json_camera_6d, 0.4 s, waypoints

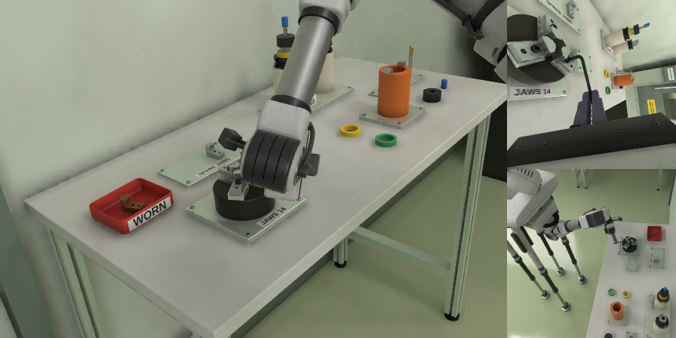R 70 -15 846, 22 -3 98, 14 -99 -6, 4. Base. Camera 503, -8 -87 -48
{"arm": {"position": [0.070, -0.015, 0.846], "rotation": [-0.966, -0.154, 0.209, 0.144, -0.988, -0.064], "gripper": 0.004}, "base": [0.000, 0.000, 0.000]}

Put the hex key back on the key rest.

{"arm": {"position": [0.048, -0.004, 0.827], "rotation": [-0.752, -0.341, 0.564, 0.313, -0.938, -0.150], "gripper": 0.000}, "base": [0.000, 0.000, 0.000]}
